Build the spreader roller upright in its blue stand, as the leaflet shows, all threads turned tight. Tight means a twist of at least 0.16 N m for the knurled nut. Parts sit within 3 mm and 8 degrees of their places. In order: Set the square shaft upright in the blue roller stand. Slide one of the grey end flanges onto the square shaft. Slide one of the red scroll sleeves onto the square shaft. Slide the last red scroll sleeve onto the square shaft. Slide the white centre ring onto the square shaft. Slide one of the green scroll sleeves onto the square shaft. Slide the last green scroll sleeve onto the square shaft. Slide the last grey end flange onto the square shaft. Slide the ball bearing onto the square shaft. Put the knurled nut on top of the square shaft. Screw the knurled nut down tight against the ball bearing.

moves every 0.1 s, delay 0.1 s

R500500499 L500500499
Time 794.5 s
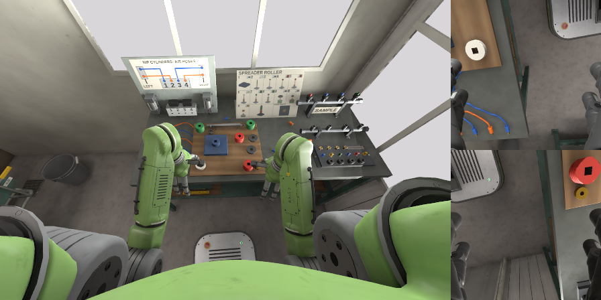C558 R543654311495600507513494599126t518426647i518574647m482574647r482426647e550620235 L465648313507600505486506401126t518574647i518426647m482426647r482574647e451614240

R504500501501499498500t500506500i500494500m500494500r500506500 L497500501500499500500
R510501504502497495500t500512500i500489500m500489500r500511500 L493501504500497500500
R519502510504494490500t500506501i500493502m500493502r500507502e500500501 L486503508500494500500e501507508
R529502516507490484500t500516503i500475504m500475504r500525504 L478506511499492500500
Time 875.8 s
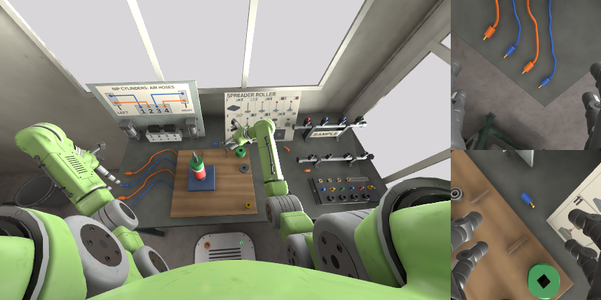C558 R506672375448577537558500581088t519448646i518552647m482552647r482448647e547634275 L378654318505600505571500429126t518574647i518426647m482426647r482574647e428613263

hold
Re500503503
hold
hold
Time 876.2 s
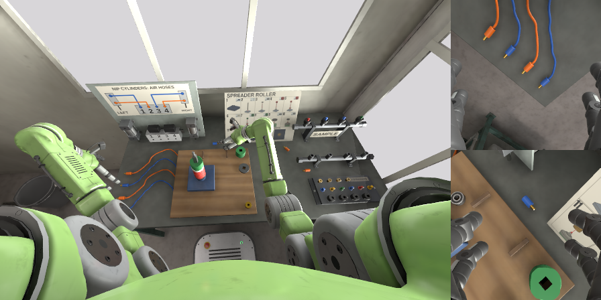C558 R505671375448577537559500581088t519448646i518552647m482552647r482448647e547634275 L378654318505600505571500429126t518574647i518426647m482426647r482574647e428613263

hold
B496493500
B489480500
B482466501
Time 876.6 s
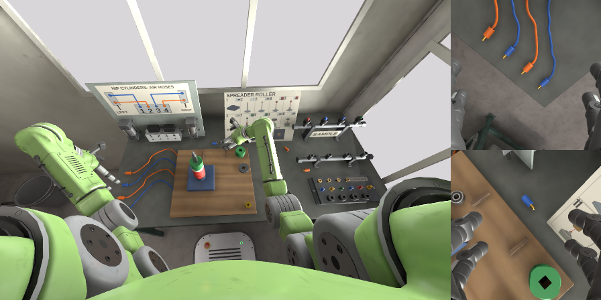C558 R507672374449578537558500581088t519448646i518552647m482552647r482448647e550634274 L379655317505600504571499429126t518574647i518426647m482426647r482574647e431613262

B477457500
B474451500
B474450500
B476454501
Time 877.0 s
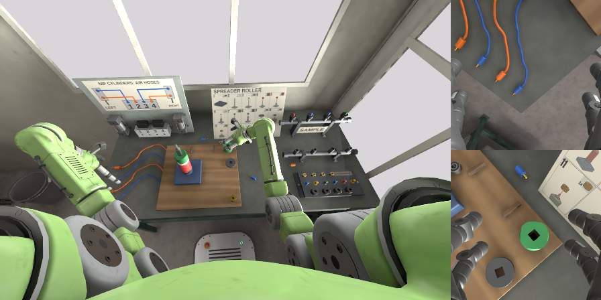C558 R505671375448577538559500581088t519448646i518552647m482552647r482448647e546634276 L378653318504600505571500429126t518574647i518426647m482426647r482574647e427613264

B480462500
B487475500
B495489500
hold
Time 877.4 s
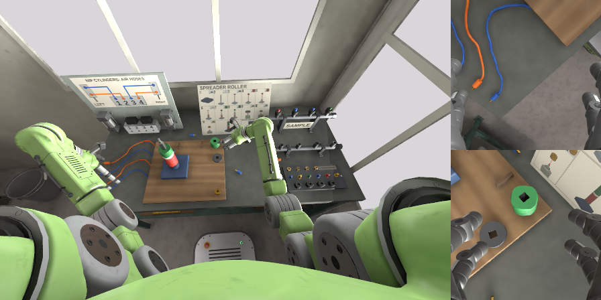C558 R504671376448577537558500581088t519448646i518552647m482552647r482448647e543634277 L377653318504600505571501429126t518574647i518426647m482426647r482574647e424614265

hold
hold
hold
hold
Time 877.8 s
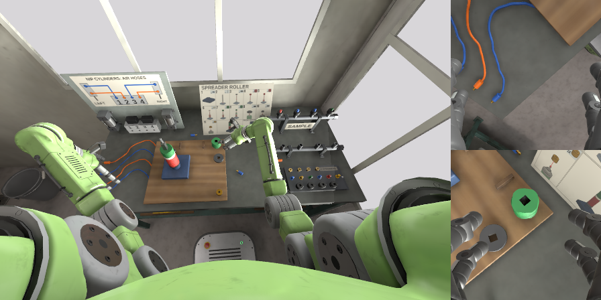C558 R506672375449577537558500581088t519448646i518552647m482552647r482448647e548634275 L379654318505600504571500429126t518574647i518426647m482426647r482574647e430613263

hold
hold
hold
hold
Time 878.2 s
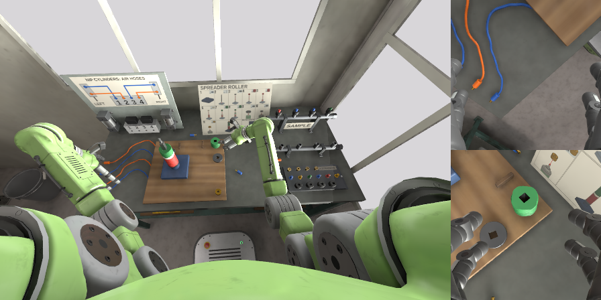C558 R505671375448577537558500581088t519448646i518552647m482552647r482448647e546634276 L378653318504600505571500429126t518574647i518426647m482426647r482574647e427613264

R494503503
R489507507
R480512513
R472517519
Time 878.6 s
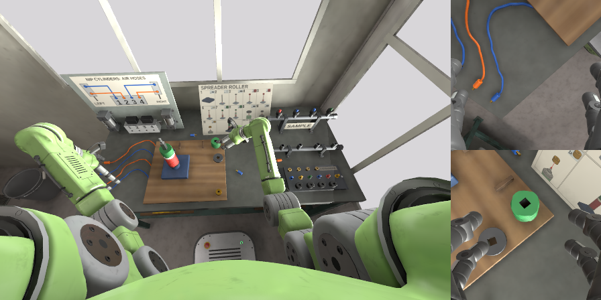C558 R502674377448577537558500581088t519448646i518552647m482552647r482448647e546634277 L378654318505600505571500429126t518574647i518426647m482426647r482574647e428613263

R468520522
R469519522
R476514517
R485509510
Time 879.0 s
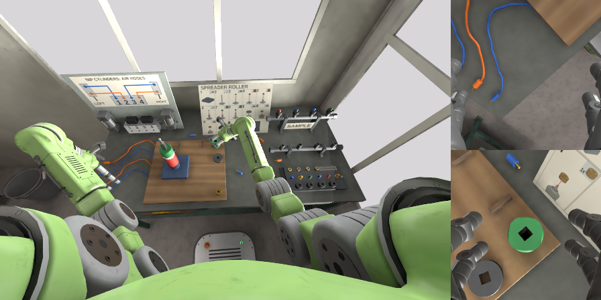C558 R487683388448577537558500581088t519448646i518552647m482552647r482448647e539629289 L378654318505600505571500429126t518574647i518426647m482426647r482574647e428613263

R493504503
hold
R502498499500500500500
hold
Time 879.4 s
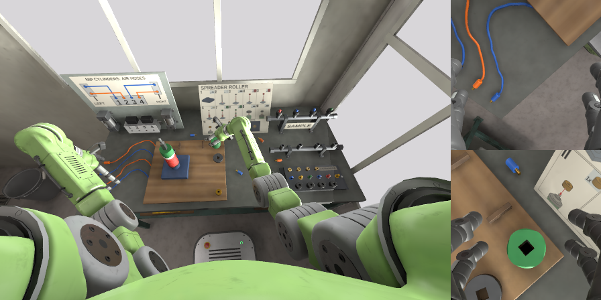C558 R485684389448577537558500581088t519448646i518552647m482552647r482448647e538629291 L378654318505600505571500429126t518574647i518426647m482426647r482574647e428613263

hold
R500506500t500504501i500499500m500498500r500502500
R500511500t500510501i500493500m500492500r500508500
R500515499t500513501i500489500m500489500r500512500
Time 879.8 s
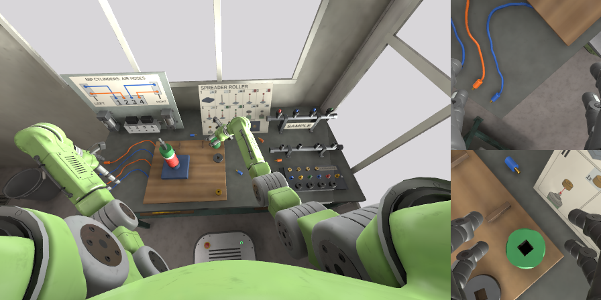C558 R485687389448577537558500581082t519452647i518550647m482550647r482450647e538629292 L378654318505600505571500429126t518574647i518426647m482426647r482574647e428613263

R501516499t500509500i500489500m500489500r500512500
R501513499i500489500m500488500r500512500
R501509499t500502500i500488500m500488500r500512500
Rt500506500i500489500m500489500r500506500
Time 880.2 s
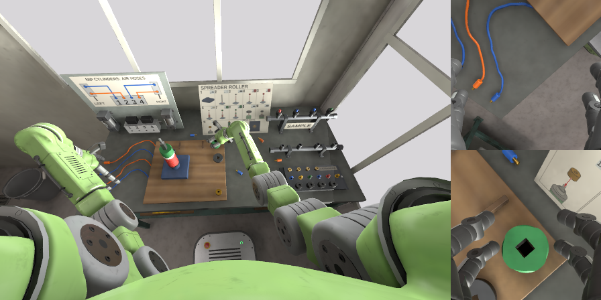C558 R485693389448577537558500581060t519461647i518537647m482536647r482464647e538629293 L378654318505600505571500429126t518574647i518426647m482426647r482574647e428613263

R501500499t500510500i500495500m500495500r500501500
Rt500505500i500496500m500500499r500499500
Ri500498499m500498499r500501499
Rt500505498i500490497m500489498r500511498
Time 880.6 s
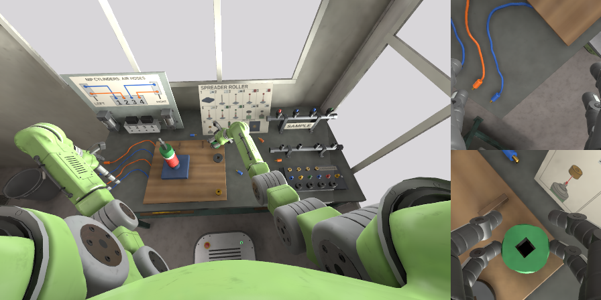C558 R485693389448577537558500581046t519468647i518530647m482534647r482465647e538629293 L378654318505600505571500429126t518574647i518426647m482426647r482574647e428613263

Rt500513496i500480494m500478495r500522495
Rt500520493i500471489m500468489r500532490
R500495499t500515495i500478492m500469490
R500489498t500491503i500516505m500497500r500505500
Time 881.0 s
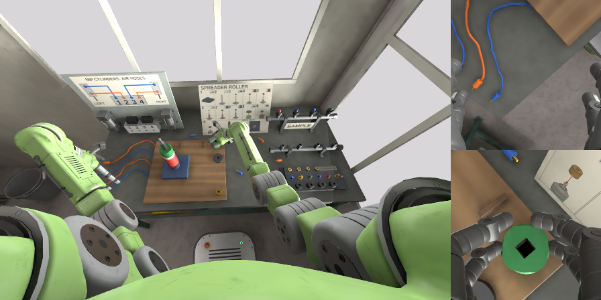C558 R485693389448577537558500581008t519484642i518508640m482531646r482467646e538629293 L378654318505600505571500429126t518574647i518426647m482426647r482574647e428613263

R496481496r500506500
R492474492m500496500r500507500
R486466488m500494500r500509500
R481461484r500509499
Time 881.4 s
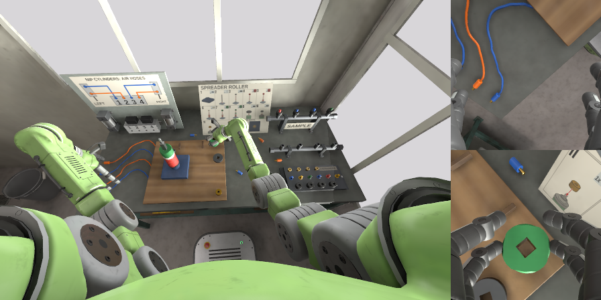C558 R481682386448577537558500581040t519472646i518527646m482534647r482467647e537629289 L378654318505600505571500429126t518574647i518426647m482426647r482574647e428613263

R477458482m500492499r500510499
R475457481m500490498
R475458481500500500500r500510498
R475458481m500489498r500511498
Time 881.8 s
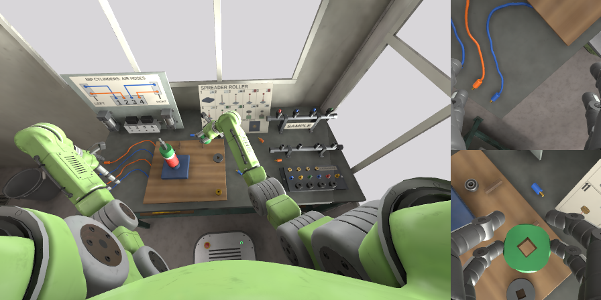C558 R472666379449577538559500581041t519472646i518528647m482534648r482467648e535628286 L378654318505600505571500429126t518574647i518426647m482426647r482574647e428613263

R475458481m500488497
R475457481m500487497r500512497
R475457480m500486497r500513497
R475457481m500486497e484488502
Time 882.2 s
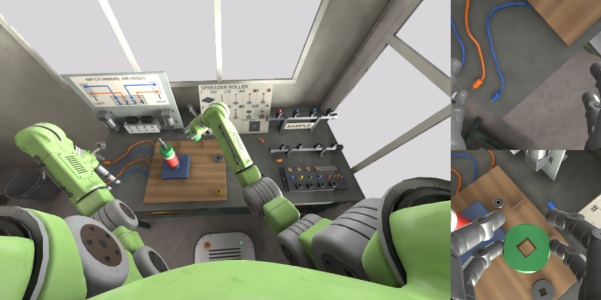C558 R461648371449577538559499581041t519472646i518528647m482533647r482467648e530624284 L378654318505600505571500429126t518574647i518426647m482426647r482574647e428613263

R475457481m500485497r500514496e483487504
R475458481r500515496e482485504
R475460481500501500500m500484496r500516496
R476464480m500483496
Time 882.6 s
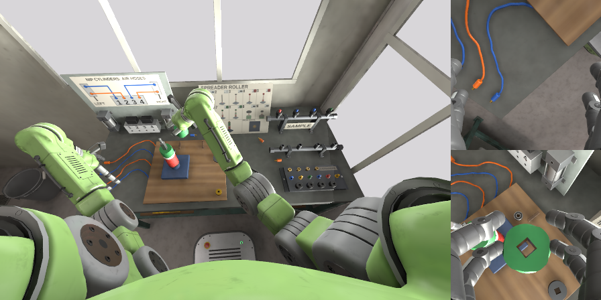C558 R449630363449577538559499581041t519472646i518528647m482533647r482468647e523619285 L378654318505600505571500429126t518574647i518426647m482426647r482574647e428614263

R475473479m500482496r500517496
R474483479m500482496
R476494481m500481495r500518495
R479501483m500480495
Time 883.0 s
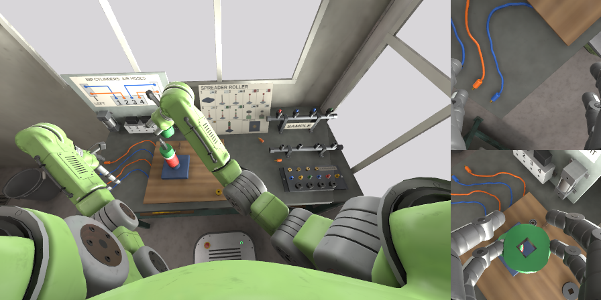C558 R437620355449577538560499580041t519472646i518528647m482533647r482468647e516613284 L378654318505600505571500429126t518574647i518426647m482426647r482574647e429614263

R485503487r500519495
R491502491m500479494r500520495
R496501495m500478494
Rr500521495
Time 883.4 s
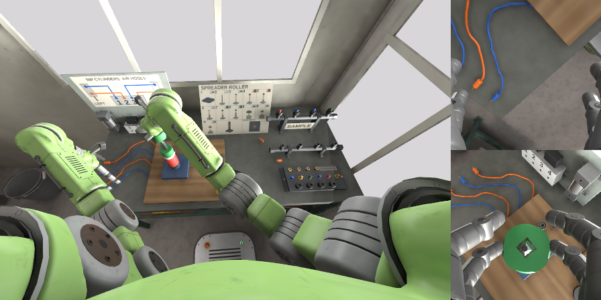C558 R431622350449577538560499580041t519472646i518528647m482533647r482468647e512613282 L378654318505600505571500429126t518574647i518426647m482426647r482574647e429614263

Rm500477494
Rr500522494
Rm500476494r500523494
hold
Rm500475493r500524493
R503498498m500474493r500525493
hold
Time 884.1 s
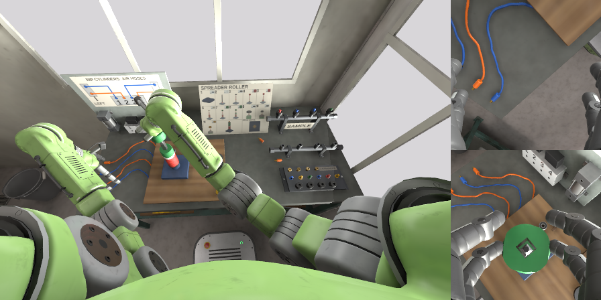C558 R431622350449577538560499580041t519472646i518528647m482532647r482468647e512613282 L378654318505600505571500429126t518574647i518426647m482426647r482574647e429614263

R502499499m500473492r500526493
hold
Rm500472492r500527492
Rr500528492
R500502498m500471491
R500507498r500529492
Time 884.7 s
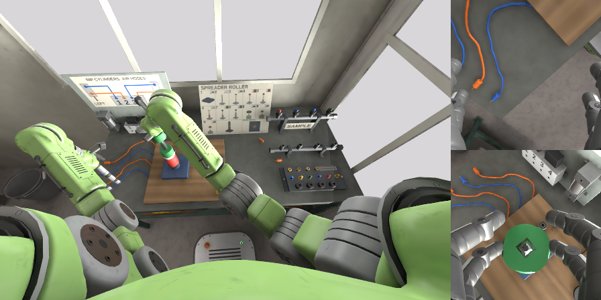C558 R431622350449577538560499580041t519472646i518528647m482532647r482468647e512613281 L378654318505600505571500429126t518574647i518426647m482426647r482574647e429614263

R501513498m500470491
R501517498r500530491
R502519499m500469491
R502522499m500469490r500531490
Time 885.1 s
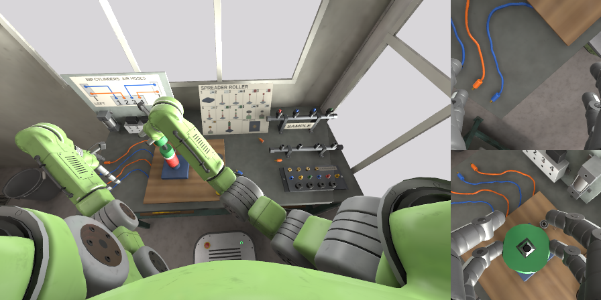C558 R431628350449577538560499580041t519472646i518528647m482532647r482468647e513615280 L378654318505600505571500429126t518574647i518426647m482426647r482574647e429614263

R501528499m500468490r500532490
R501530498
R502522498r500533489
R501511499m500467489
